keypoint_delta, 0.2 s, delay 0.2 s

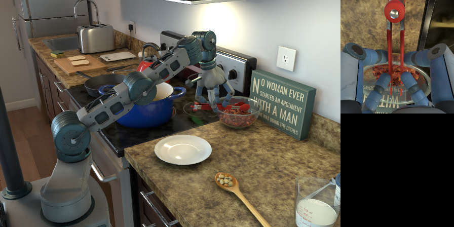R 172 499 1147, 23 97 5, 23 -11 97, 33, tips 0 -30 155, 27 0 153, 0 22 149, -31 0 154. Camera 603, -1 42 91, 100 1 0

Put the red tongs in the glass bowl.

R500496499485507437515494563t500475503i529500504m500533508r474500504
